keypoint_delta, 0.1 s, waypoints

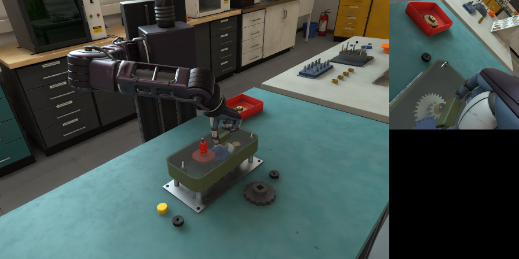R 54 407 645, -2 100 -3, 72 4 70, 25, tips 13 13 105, 13 65 105, 6 38 52, -9 35 47, -18 35 43. Camera 518, -3 51 86, 100 6 0

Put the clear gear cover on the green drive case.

R500500500497500497503501503t500496500i500504500m500500500r501499501l500500500
